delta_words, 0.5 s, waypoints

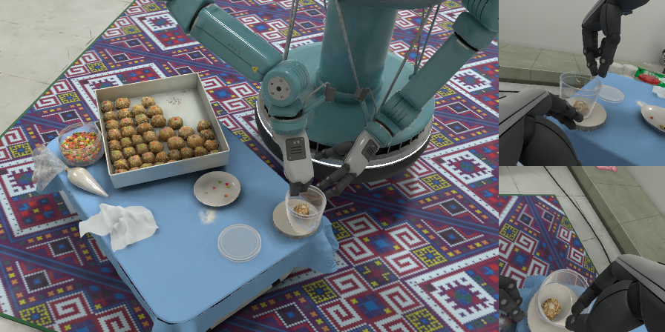R 105 745 676, 2 95 30, 14 29 -95, 0, tips 15 38 124, 16 56 125, 7 44 71. L 166 812 768, -77 63 10, 13 0 99, 92, tips 15 7 124, 21 -100 125, 4 -100 125. Camera 851, 1 72 70, 100 -2 0

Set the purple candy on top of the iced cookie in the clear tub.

R right 14 down 7 near 3 ccw 18 tipright 1t500502499i500499499m500500501 L right 0 close 1t500500500i500500500m500500500
